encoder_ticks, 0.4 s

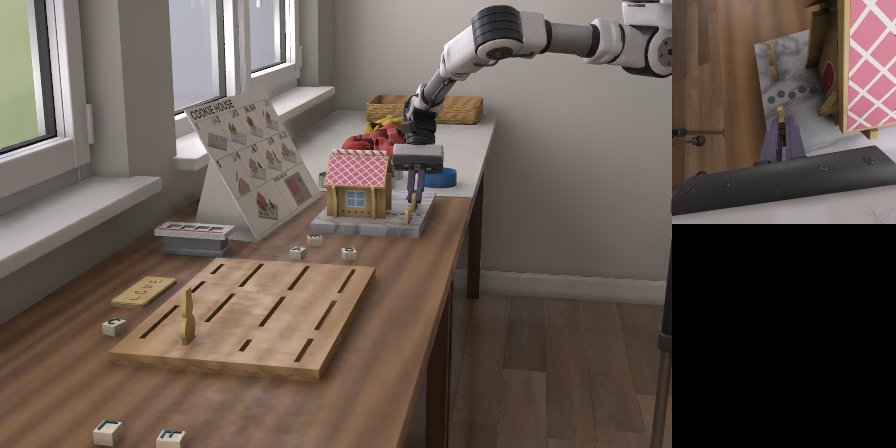R joints -34 100 120 102 101 91 -157, 722 48 47, 0 58 -81, 100 -1 0, 7. Torso joints 651. Base. Camera 497 1990 511, 20 -95 -26, -98 -20 0
1657,3183,3419,3205,3195,3085,259,7,651,0,0,2048

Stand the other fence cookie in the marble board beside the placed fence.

1662,3174,3426,3197,3202,3082,257,8,651,0,0,2048
